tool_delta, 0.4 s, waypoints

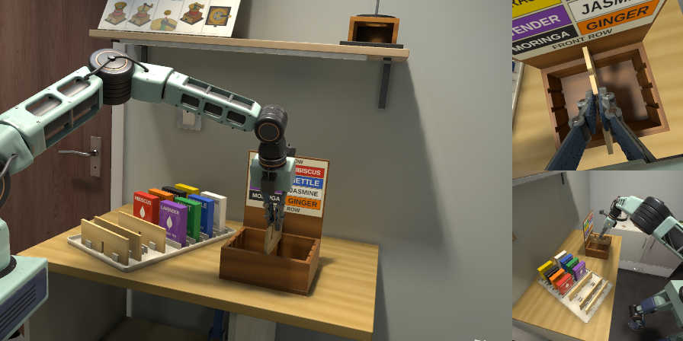R 76 360 1098, 12 91 39, 96 -1 -28, 6. Base. Camera 503, 2 21 98, 100 -8 0

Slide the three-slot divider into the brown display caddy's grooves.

R496500510500500500494 B500500500
